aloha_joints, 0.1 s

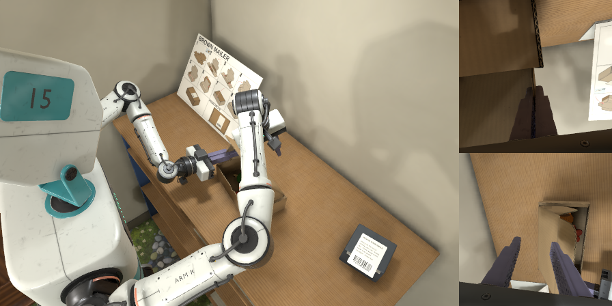R joints 109 10 -82 70 88 -93 -21, 576 -13 268, 34 7 -94, -93 16 -33, 49. L joints 84 42 -119 124 -16 -86 114, 568 163 115, 99 0 -16, -1 100 -2, 2. Torso joints 366. Base. Camera 180 -496 979, 32 58 -75, 87 -49 0
[1.465, 0.726, -2.074, 2.172, -0.276, -1.494, 1.997, 0.02, 1.899, 0.183, -1.439, 1.229, 1.542, -1.625, -0.361, 0.39, 0.366, 0.000, 0.000, 0.000]

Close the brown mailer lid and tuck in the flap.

[1.466, 0.727, -2.074, 2.171, -0.267, -1.489, 1.997, 0.02, 1.906, 0.043, -1.484, 1.052, 1.580, -1.666, -0.505, 0.39, 0.366, 0.000, 0.000, 0.000]
